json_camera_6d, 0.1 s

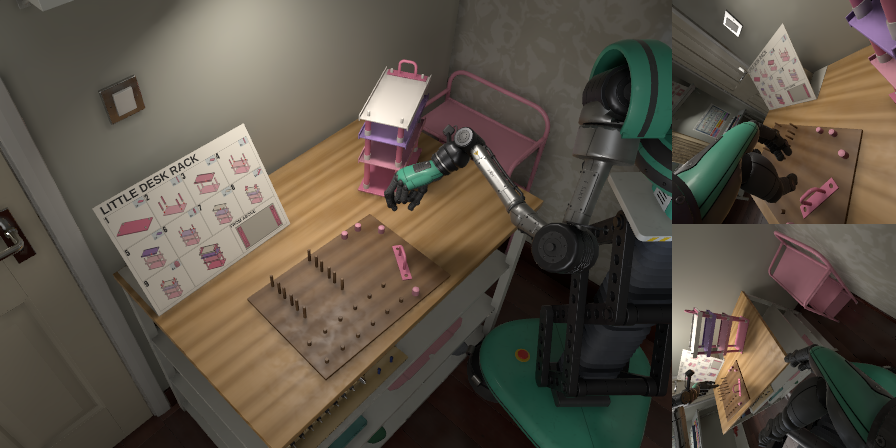R 783 -253 1438, -86 46 -23, -25 2 97, 96, tips 15 -12 123, 21 106 124, 4 106 125, -13 107 122, -28 104 102. L 162 -47 1382, -17 80 58, 98 10 15, 26, tips 15 -26 124, 24 -67 125, 6 -67 125, -10 -40 66, -21 -39 60. Base. Camera 1152, -1 -68 -74
{"right": {"position": [0.783, -0.253, 1.438], "rotation": [-0.448, -0.888, -0.102, -0.254, 0.017, 0.967], "gripper": 0.096, "thumb": [0.015, -0.012, 0.123], "index": [0.021, 0.106, 0.124], "middle": [0.004, 0.106, 0.125], "ring": [-0.013, 0.107, 0.122], "little": [-0.028, 0.104, 0.102]}, "left": {"position": [0.162, -0.047, 1.382], "rotation": [-0.057, -0.595, 0.801, 0.984, 0.104, 0.147], "gripper": 0.026, "thumb": [0.015, -0.026, 0.124], "index": [0.024, -0.067, 0.125], "middle": [0.006, -0.067, 0.125], "ring": [-0.010, -0.040, 0.066], "little": [-0.021, -0.039, 0.060]}, "base": [0.000, 0.000, 0.000]}

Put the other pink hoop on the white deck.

{"right": {"position": [0.783, -0.253, 1.437], "rotation": [-0.448, -0.888, -0.102, -0.253, 0.016, 0.967], "gripper": 0.096, "thumb": [0.015, -0.012, 0.123], "index": [0.021, 0.106, 0.124], "middle": [0.004, 0.106, 0.125], "ring": [-0.013, 0.107, 0.122], "little": [-0.028, 0.104, 0.102]}, "left": {"position": [0.154, 0.008, 1.384], "rotation": [-0.125, -0.658, 0.743, 0.987, -0.005, 0.162], "gripper": 0.026, "thumb": [0.015, -0.026, 0.125], "index": [0.024, -0.067, 0.125], "middle": [0.006, -0.067, 0.125], "ring": [-0.010, -0.040, 0.066], "little": [-0.021, -0.039, 0.059]}, "base": [0.000, 0.000, 0.000]}
